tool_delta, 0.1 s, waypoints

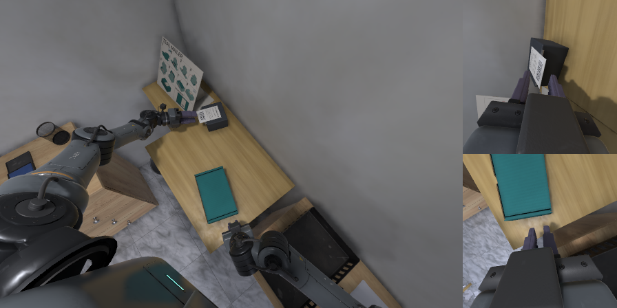R 11 750 12, -13 91 38, 94 0 33, 17. L -191 801 527, 90 34 29, -32 94 -10, 40. Base. Head 35 68. Camera 891, 0 93 38, 100 0 0

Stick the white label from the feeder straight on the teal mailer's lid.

R501498500500500500500 L500496522499500500500 B500500500 E499500
